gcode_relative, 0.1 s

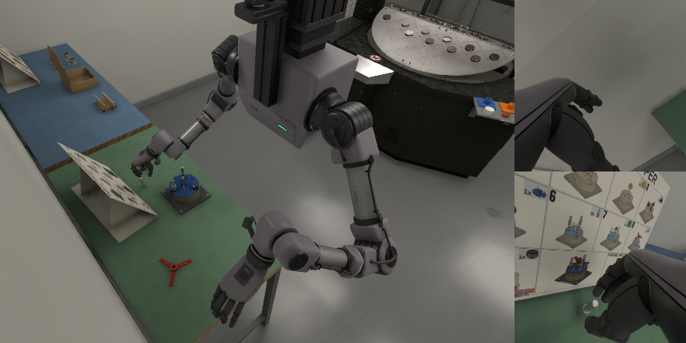R 312 -521 105, 1 -1 -100, 74 -67 2, 28, tips 15 25 125, 22 68 125, 5 68 125, -11 40 66, -27 38 59. L 440 270 409, 0 0 -100, -100 0 0, 96, tips 15 12 123, 26 -105 124, 5 -106 125, -16 -106 122, -40 -102 103. Base. Camera 650 517 1193, -50 -48 -72, -73 68 5

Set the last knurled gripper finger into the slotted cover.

T1 G91 G1 X0.9 Y-4.0 Z-2.2 A0.1 B0.2 C8.0 S27.6
